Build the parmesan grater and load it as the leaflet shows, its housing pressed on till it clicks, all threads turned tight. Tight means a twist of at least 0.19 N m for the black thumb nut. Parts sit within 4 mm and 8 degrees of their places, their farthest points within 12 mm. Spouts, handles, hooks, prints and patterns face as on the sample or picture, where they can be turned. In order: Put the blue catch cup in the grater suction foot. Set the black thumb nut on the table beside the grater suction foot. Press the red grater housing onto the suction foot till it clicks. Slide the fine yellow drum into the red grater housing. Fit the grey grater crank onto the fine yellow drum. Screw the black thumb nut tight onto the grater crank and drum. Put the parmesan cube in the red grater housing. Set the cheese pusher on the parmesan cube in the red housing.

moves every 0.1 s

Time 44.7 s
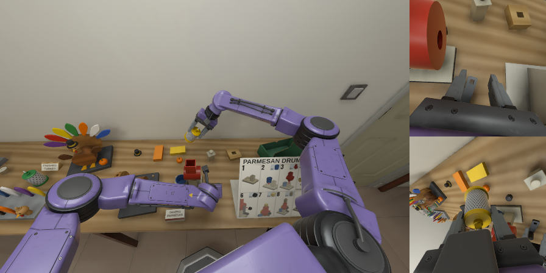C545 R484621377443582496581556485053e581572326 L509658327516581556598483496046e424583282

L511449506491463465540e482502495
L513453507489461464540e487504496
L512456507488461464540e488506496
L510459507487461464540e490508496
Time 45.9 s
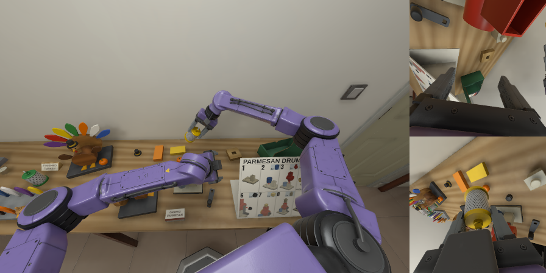C545 R484621377443582496581556485053e581572326 L512623331539575553482450585088e410589277

L482472500477464466500e480509488
L479473499476464466500e478509486
L476475498475465466500e476508484
L473475498474465466500e475508482
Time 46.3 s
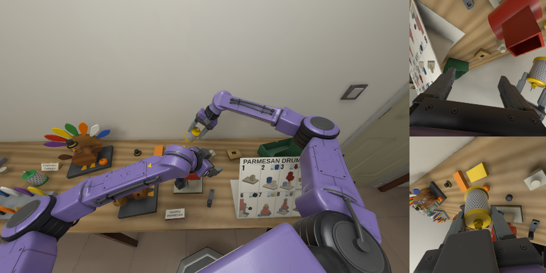C545 R484621377443582496581556485053e581572326 L505615331546572551437486577088e403592272

L470476497473466466500e473506480
L467476497472466467500e472505478
L463477496471467467500e472503476
L461477496470467468500e471502474
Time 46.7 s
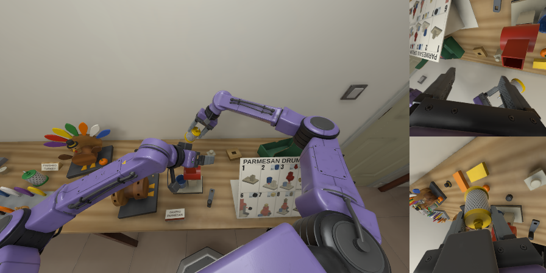C545 R484621377443582496581556485053e581572326 L496607330554569549417532546088e395594266

L458478495469468468500e470500471
L455479494468468469500e469499468
R496496494501495502500 L452480494467469469500e469497465
R491489484504487505500 L449480493466469469500e470495463
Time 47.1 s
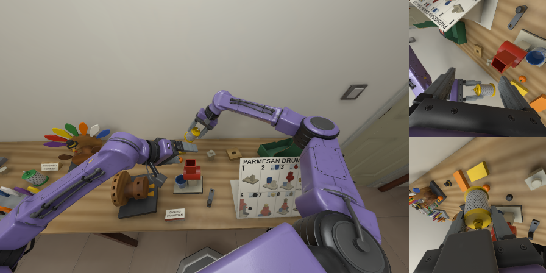C545 R484620376442582495581557486053e581573326 L482601328560565546427568500088e385594256

R483480471508478510500 L447481493465470469500e471495460
R476472458512469515500 L446482492465471470500e473493459
R471465449515464519500 L444483492464472470500e476491459
R469462444517461522500 L442483492463472471500e478489459
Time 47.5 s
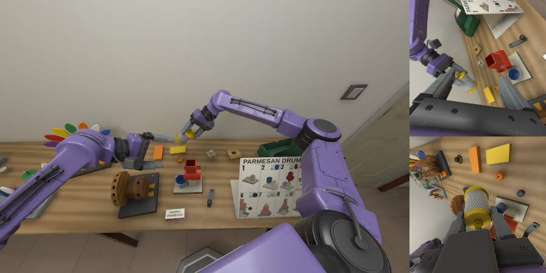C545 R476612363433573484570569520053e583574326 L463594326568560542465577447088e376592243

R468460443519462525500 L441484493462473471500e481487461
R468460442520463527500 L441486494461474472500e484488463
R468460442520465528500 L444488495461475472500e488489469
R469460443521467529500 L450489496460475473500e491491474
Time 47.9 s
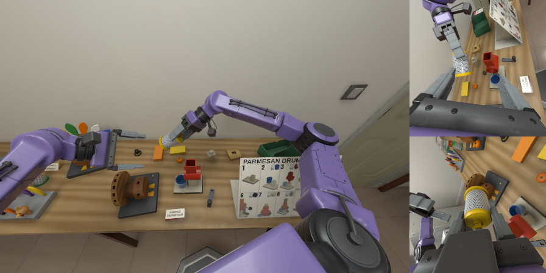C545 R467599345424557469533575557053e584578326 L445590324574555538506552415088e371588232

R472463448520471528500 L462493499464478476500
R477468457518476525500 L479498502471483481500
R484477469513483520500 L492501504480489487500
R491487482508490512500 L499502504
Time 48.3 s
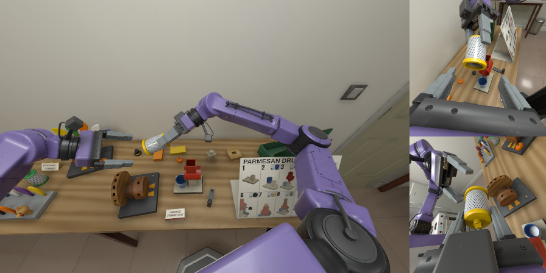C545 R460591333420545460500567574053e581582327 L437589324578551536529522407088e370586228

hold
hold
hold
R500499499
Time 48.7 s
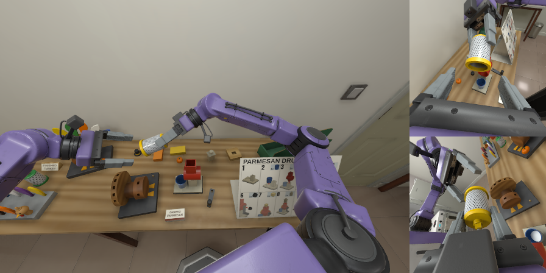C545 R459589331420542458494565576053e581583327 L437589324579550536532517407088e370586228

hold
Re501495500
Re503483500
Re504470499 Le500500500
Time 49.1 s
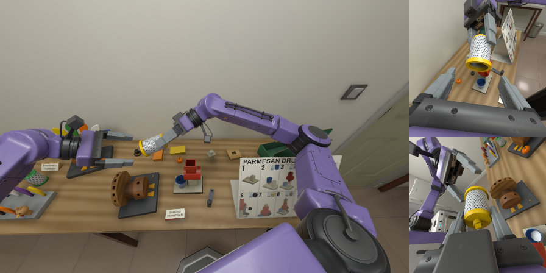C545 R459589331420542458494565576053e581581326 L437589324579550536532517407088e370586228

Re505462498
Re504460497
Re501458496
Re499458495
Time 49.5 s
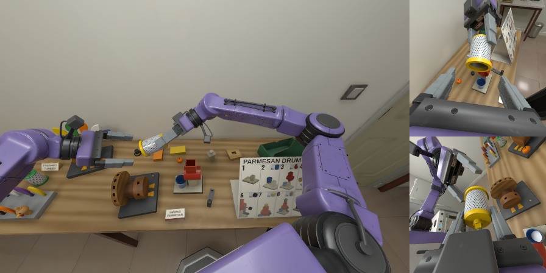C545 R459589330420542457494565576053e582569326 L438589325579550536532517407088e370586228

Re497458494
Re494458493
Re494459491
Re490459490
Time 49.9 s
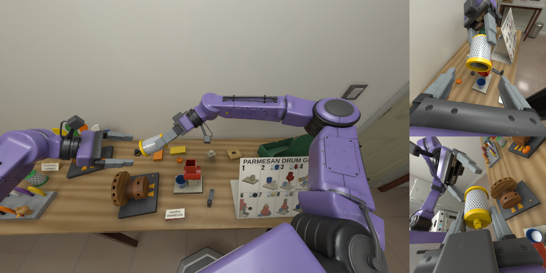C545 R459589331420542457494565576053e581556324 L438590325579550536532517407088e370586228

Re488459489
Re485459488
Re485463488
hold
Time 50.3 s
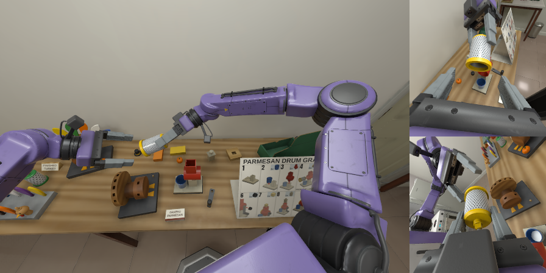C545 R459589331420542457494565576053e577544321 L438589325579550536532517407088e370586228

hold
hold
hold
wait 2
L506503503
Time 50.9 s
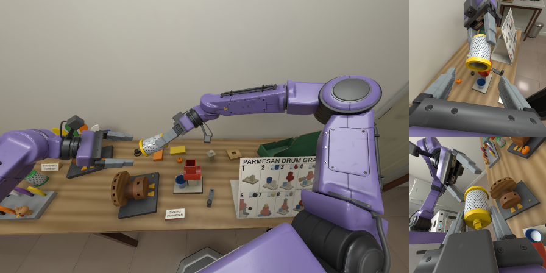C545 R459589331420542458494565576053e575541319 L437590324579550536532517407088e370586228

L513507506
L518510508499499499500
L519510508
L516509507e504507510
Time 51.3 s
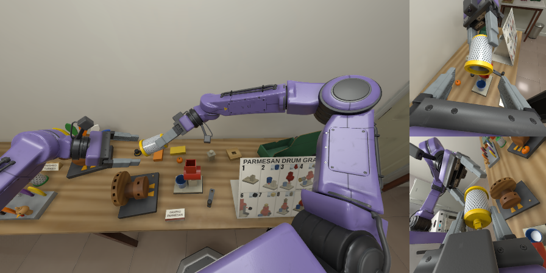C545 R459589331420542458494565576053e575541319 L441592326579550536532517407088e371587231

L513508505500500500500
L509505503
hold
L502501501
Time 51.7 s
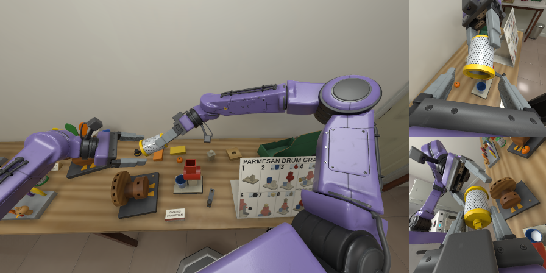C545 R459589331420542458494565576053e575541319 L445594328579550536532516407088e372588233

L501501500500500500460
L500500500500500500460
L500500500500500500460
L500500500500500500490
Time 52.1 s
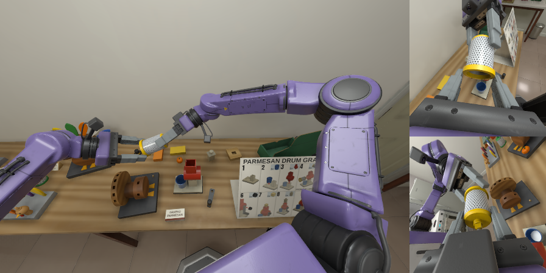C545 R459589331420542458494565576053e575541319 L445594328579550536532516407059e372588233

L500500500500500500490
L500500500500500500490
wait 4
R500500500500500500524
hold
hold
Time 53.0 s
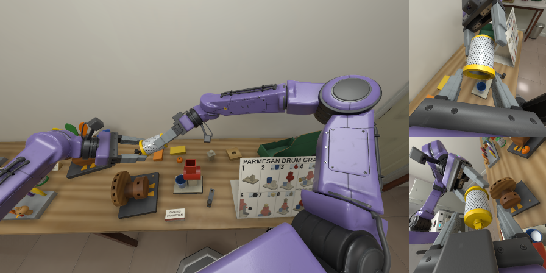C545 R459589331420542458494565576077e575541319 L445594328579550536532516407059e372588233

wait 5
R505498501
R515495504
R525493507
R534491509
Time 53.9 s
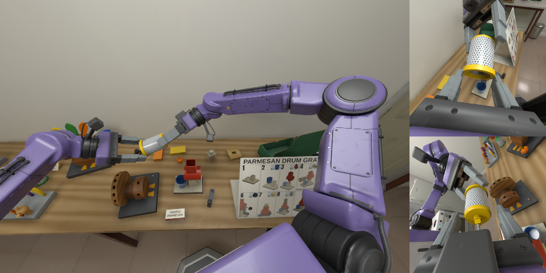C545 R461589332420542458494565576077e578541318 L445594328579550536532516407059e372588233

R541493510498500499500
R546498509494500496500
R551510507489501491500
R555524503483502486500
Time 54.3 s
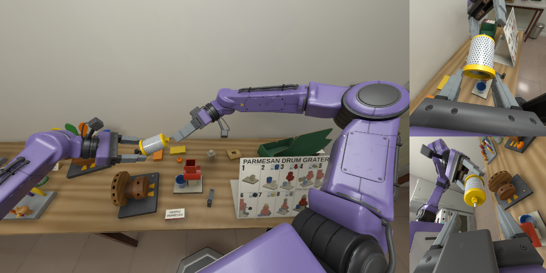C545 R474587335420542457496568574077e587542315 L445594328579550536532516407059e371588233

R557536499478503481495 L500508500498502501500
R556545495474504477500 L500521500493505503500
R553552492471505473495 L498540501488510506500e509506521
R550556491470506469500 L494557503483513508500e513508528
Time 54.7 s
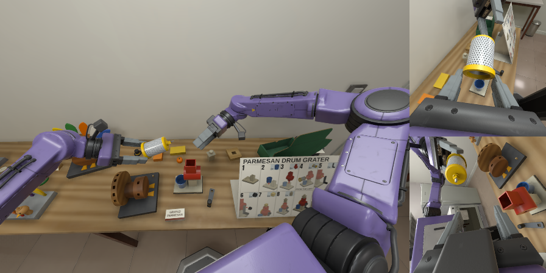C545 R493600335429547448516583553067e592544312 L445599328579554530528512405059e372589236

R545558489469507466495 L491569504481515509500e517510534
R539558488469508463500 L489575505481515510500e520512535
R532556486470509461495 L491577505483514509500e523515535
R525553485472510459500 L495577506485512509500e526516535
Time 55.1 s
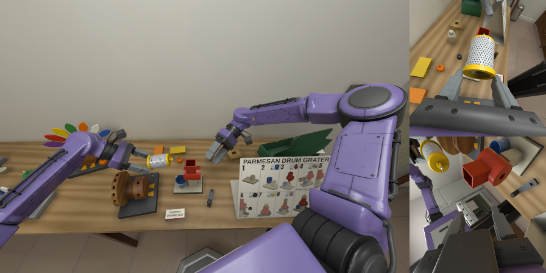C545 R506617331443552437552583521057e587543315 L442621330576565505511494401059e378592246

R517549485475510458496 L501572506488509507500e526517530
R510546485477510457500 L508563506491506505500e525518525
R503544486479511457500 L515546505495504505500
R496543486480511456500 L520526503498503507500
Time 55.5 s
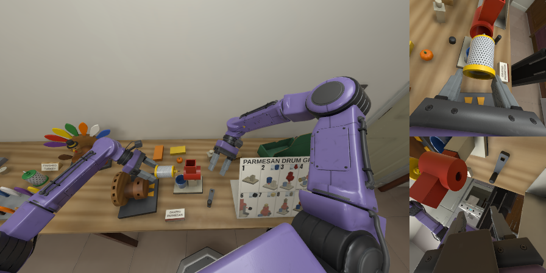C545 R510633326460556427585553495053e571542321 L444642332571569490504483402059e386598255

R492546486483511457500 L524510502499502509500
R490551487486510459500 L525500502500502510500
R490551489490509467500 L521497501500501509500
R494546493 L513496501500501506500
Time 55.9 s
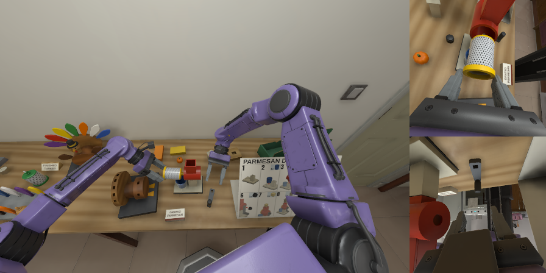C545 R508648323478557421597509479053e552549327 L451645333564576488503482402059e389596260

R497534496498503490500
hold
hold
hold
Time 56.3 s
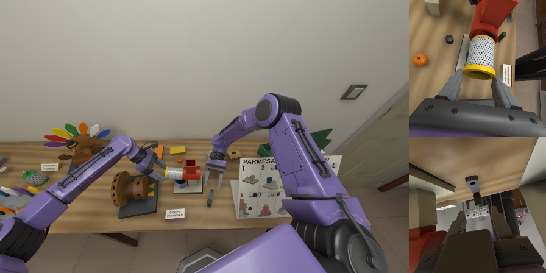C545 R507656322481557420597500477053e547555329 L453644333561578488503482402059e390595261

R500501499
L500500500
hold
R500504500
R500512500
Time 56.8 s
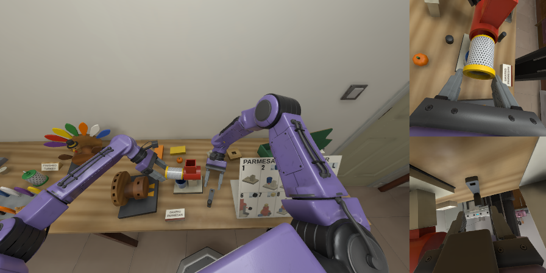C545 R507656321481558421597500477053e547555329 L453644333562578488503482402059e390595261

R500521499
R500527499500499500500
R500528499
R500526500
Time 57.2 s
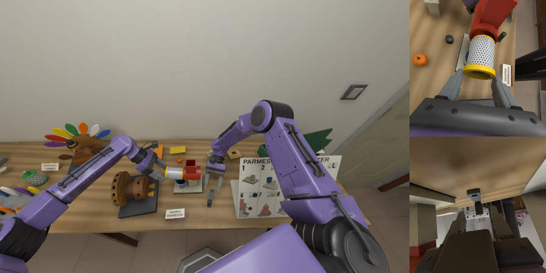C545 R507664321481557420597500477053e545561330 L453644333562578488503482402059e390595261

R500522500
R500518500
R500513499
R500508500
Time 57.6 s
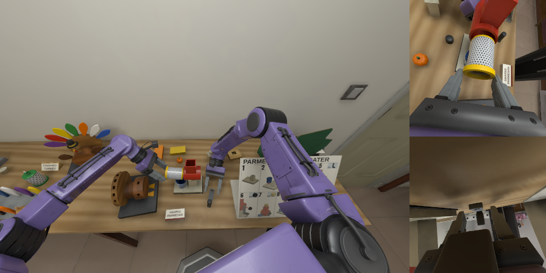C545 R507670321482557420597500478053e544566331 L453644333562578488503482402059e390595261

R500504500
hold
hold
hold
R500500500500500500460
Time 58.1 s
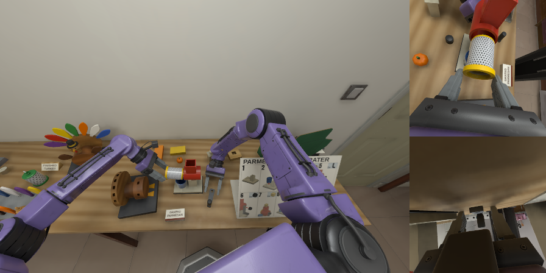C545 R507671321481558420597500477053e543567331 L453644333562578488503482402059e390595261

R500500500500500500460
R500500500500500500460
R500500499500500500475
hold
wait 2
